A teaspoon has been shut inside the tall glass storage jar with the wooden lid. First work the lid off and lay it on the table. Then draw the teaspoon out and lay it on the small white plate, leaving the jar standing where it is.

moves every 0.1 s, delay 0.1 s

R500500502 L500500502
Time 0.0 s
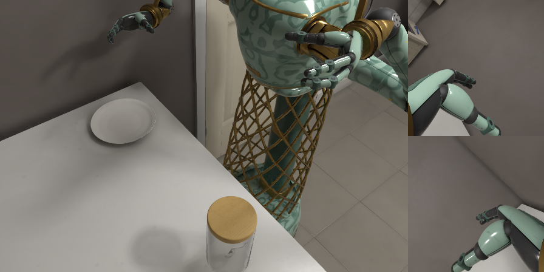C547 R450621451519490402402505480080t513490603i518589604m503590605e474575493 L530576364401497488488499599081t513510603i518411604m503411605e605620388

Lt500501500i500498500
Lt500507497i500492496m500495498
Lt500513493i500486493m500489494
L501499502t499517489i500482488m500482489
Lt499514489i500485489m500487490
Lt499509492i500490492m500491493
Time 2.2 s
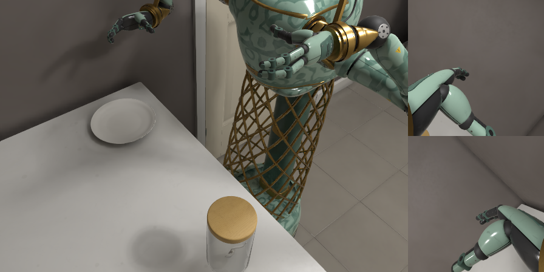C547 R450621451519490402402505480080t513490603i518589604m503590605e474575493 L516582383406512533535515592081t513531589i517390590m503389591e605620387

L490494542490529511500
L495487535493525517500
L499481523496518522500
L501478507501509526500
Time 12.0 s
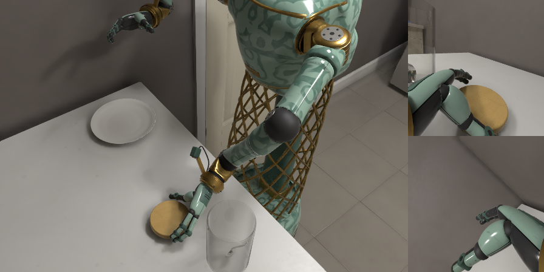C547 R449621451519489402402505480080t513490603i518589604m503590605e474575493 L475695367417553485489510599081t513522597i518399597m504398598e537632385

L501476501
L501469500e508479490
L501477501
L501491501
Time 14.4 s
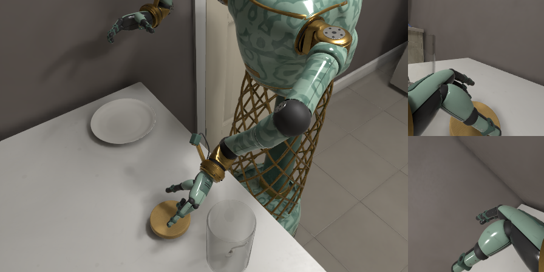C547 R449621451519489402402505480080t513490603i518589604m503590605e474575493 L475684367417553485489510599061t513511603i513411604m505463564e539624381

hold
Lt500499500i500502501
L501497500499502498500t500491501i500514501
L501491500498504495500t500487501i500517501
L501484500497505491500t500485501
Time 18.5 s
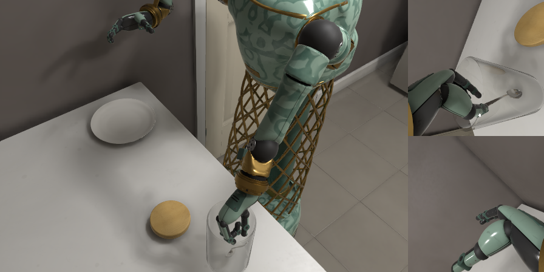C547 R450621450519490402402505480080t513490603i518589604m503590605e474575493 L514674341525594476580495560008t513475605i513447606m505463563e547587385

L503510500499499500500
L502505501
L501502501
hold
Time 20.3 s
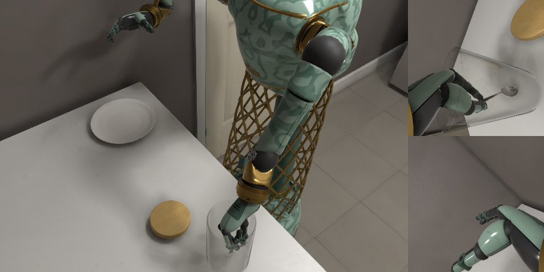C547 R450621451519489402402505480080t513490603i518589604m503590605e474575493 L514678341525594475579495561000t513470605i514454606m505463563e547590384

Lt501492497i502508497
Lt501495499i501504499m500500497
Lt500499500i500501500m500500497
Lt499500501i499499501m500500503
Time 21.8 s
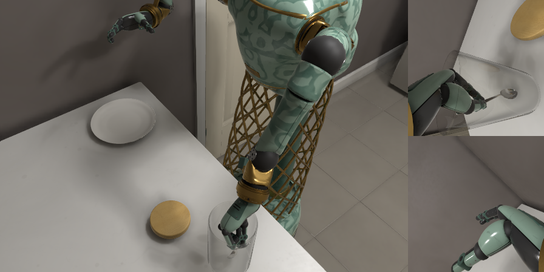C547 R450621451519489402402505480080t513490603i518589604m503590605e474575493 L514678341525594475579495561000t513468605i515460605m505463558e547590384

Lt500503499i499494501m500500504
Lt500511499i498487501
Lt500508499i498486501m500500502
Lt500505500i498488500
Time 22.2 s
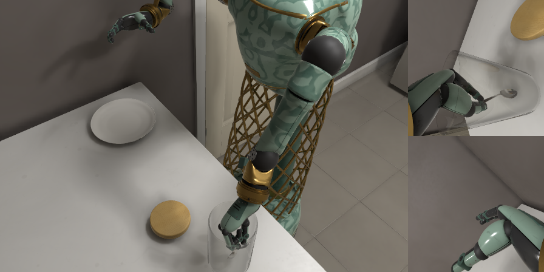C547 R450621451519489402402505480080t513490603i518589604m503590605e474575493 L514678341525594475579495561002t513473604i513453606m505463561e547590384

Li500495499
Li500500499
hold
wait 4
L502500500
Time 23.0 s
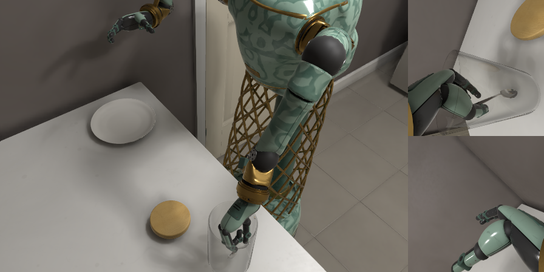C547 R450621451519489402402505480080t513490603i518589604m503590605e474575493 L514678341525594475579495561008t513475605i513447605m505463562e547590384

L502501499
L503501499
L503501499
hold
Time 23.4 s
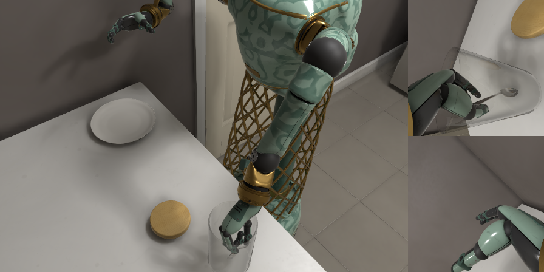C547 R450621451519489402402505480080t513490603i518589604m503590605e474575493 L515678340525594475579495561008t513475605i513447605m505463562e548590383

hold
hold
hold
L501500502
hold
L501499502
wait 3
Lt500495500i500504500
L501500501
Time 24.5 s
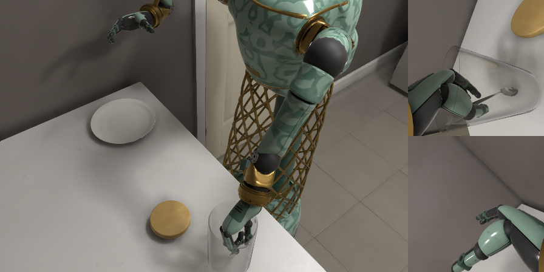C547 R450621451519489402402505480080t513490603i518589604m503590605e474575493 L515678340525594475579495561008t513475605i513447605m505463562e548590383

Lt500495500
Lt500495500i500504500
Lt500495500i500504500
Lt500495500i500504500
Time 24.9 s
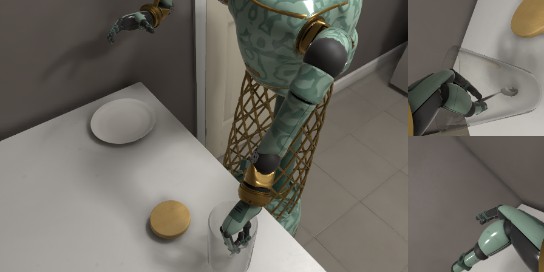C547 R450621451519489402402505480080t513490603i518589604m503590605e474575493 L515678340525594475579495561000t513470605i513451605m505463562e548590383

Lt500497499i500502499
Lt501494497i501506497m500500499
Lt501491496i502509496m500500497
hold
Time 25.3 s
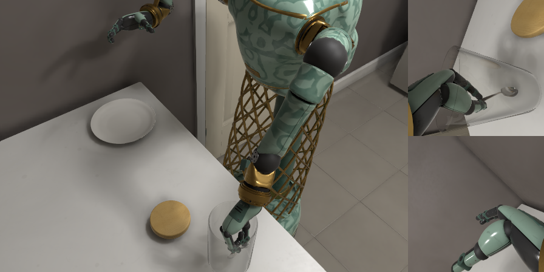C547 R450621451519489402402505480080t513490603i518589604m503590605e474575493 L515678340525594475579495561000t513468604i513452605m505463562e548590383

Lt501491497m500500497
Lm500500497
hold
Lm500500497
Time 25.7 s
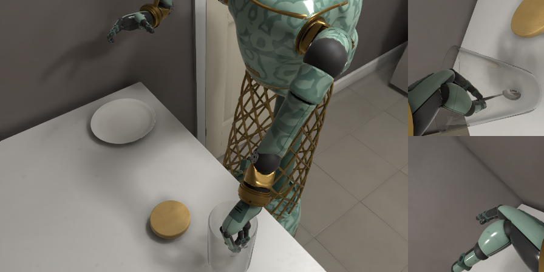C547 R450621451519489402402505480080t513490603i518589604m503590605e474575493 L515678340525594475579495561000t513468604i514453605m505463558e548590383

L501500501
hold
Lm500500498
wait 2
Lt502491497m500499498
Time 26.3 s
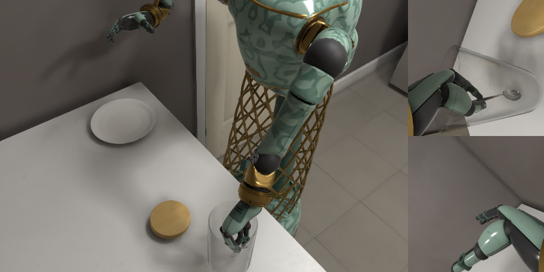C547 R450621451519489402402505480080t513490603i518589604m503590605e474575493 L515678340525594475579495561000t513468604i514453605m506463554e548591383

hold
hold
L500492502
L500483503
L499474504
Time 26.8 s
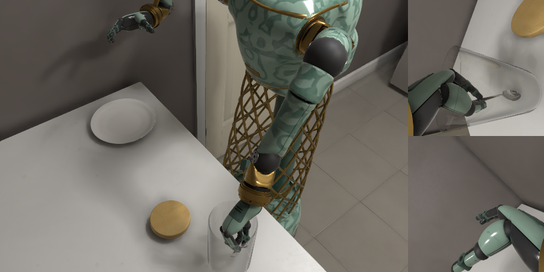C547 R450621451519490402402505480080t513490603i518589604m503590605e474575493 L515676340525594475579495561000t513468604i514453605m506462553e548588385

L498468505
L497464504500500500500
L497461504
L498460504
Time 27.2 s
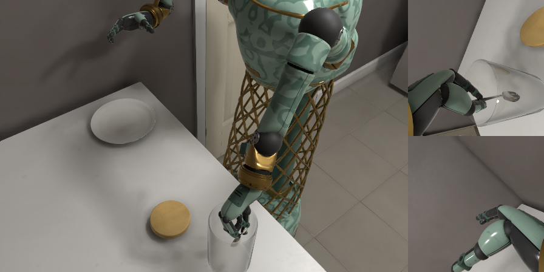C547 R450621451519489402402505480080t513490603i518589604m503590605e474575493 L513662341524594475579495561000t513468604i514453605m506462553e543577396

L498460504
L498460504
L499461503
L499465503
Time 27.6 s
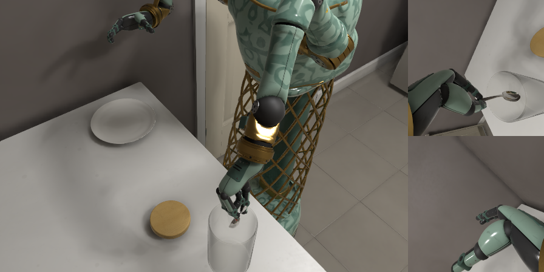C547 R449621451519489402402505480080t513490603i518589604m503590605e474575493 L512644342524594475579495561000t513468604i514453605m506462552e537572410

L499469503e490501515
L500476502e492502510
L500482501e495502505
L501491501
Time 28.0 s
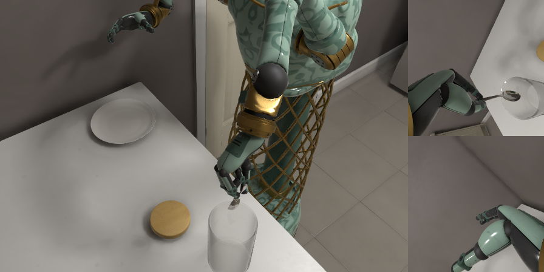C547 R449621451519489402402505480080t513490603i518589604m503590605e474575493 L511632343525594475579495561000t513468604i514453605m506462552e535571416

hold
L502500500
hold
L500500502
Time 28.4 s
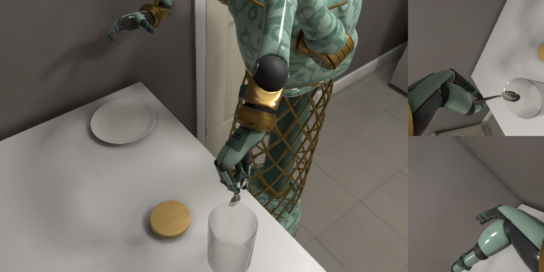C547 R449621451519489402402505480080t513490603i518589604m503590605e474575493 L511630343525594475579495561000t513468604i514453605m506462552e535571416

L495501509503500502500
L490501518505499505500
L484502528508499507500
L478505535510499509500
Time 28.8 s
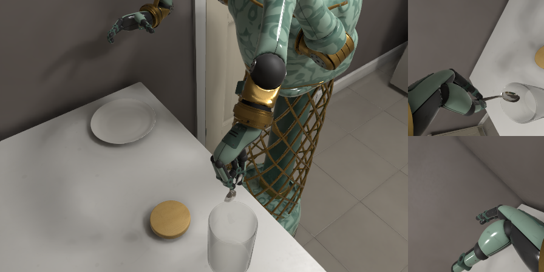C547 R450621451519489402402505480080t513490603i518589604m503590605e474575493 L507630348520596481579496561000t513468604i514453605m506462552e535570420

L475511539512498510500e501497508
L474516542514498511500e505495503
L473519542514498512500e505497500
L473521541513498512500e502500497
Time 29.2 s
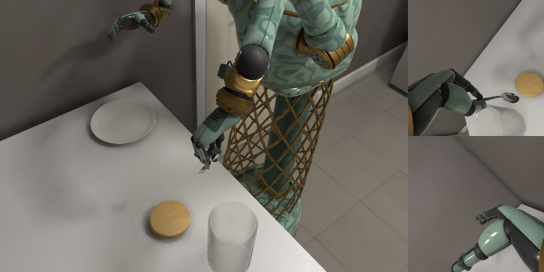C547 R449621451519489402402505480080t513490603i518589604m503590605e474575493 L497635364508600496578496563000t513468604i514453605m506462552e536569423

L474522541513498511500e501501493
L475524541513498510500
L475526539512498510500
L476528539511499509500
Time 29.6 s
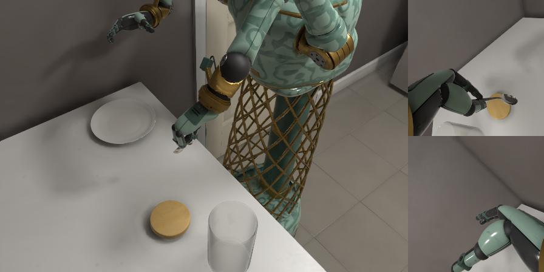C547 R449621451519489402402505480080t513490603i518589604m503590605e474575493 L483646385490598517576496565000t513468604i514453605m506462552e538569418

L477529539511499508500e512528428
L477527538511498509500e502543434
L475525537510498510500t503491497e488548456
L474526538510498510500e479549474
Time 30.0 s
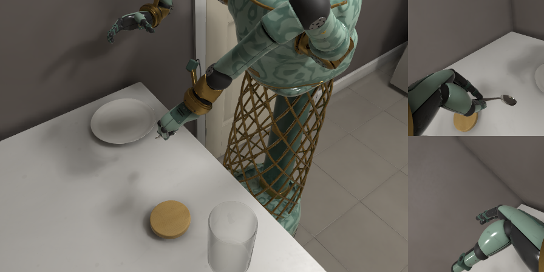C547 R450621451519490402402505480080t513490603i518589604m503590605e474575493 L471658403478592532575495566000t513468604i514453605m506462552e539583393

L474527540511498510500
L474527541511498510500
L474527540510498510500
L474527540509498509500
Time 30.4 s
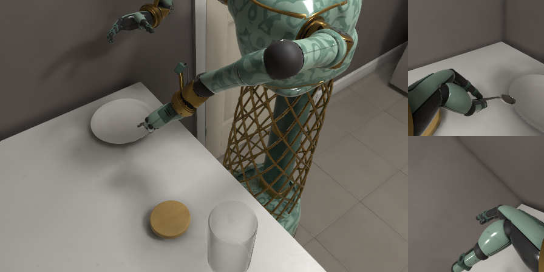C547 R449621451519489402402505480080t513490603i518589604m503590605e474575493 L459669421466583544574495567000t514468604i514453605m506462552e528604391

L474525541509498508500
L474523541509498508500
L476520538508499507500
L479517534506499506500
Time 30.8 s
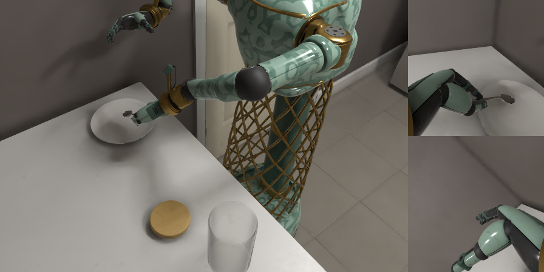C547 R449621451519489402402505480080t513490603i518589604m503590605e474575493 L446680439456572554573494568000t515468604i514453605m506462552e518621402

L483514527504499505500
L488510519503499504500t500491497
L495505510502499503500
hold
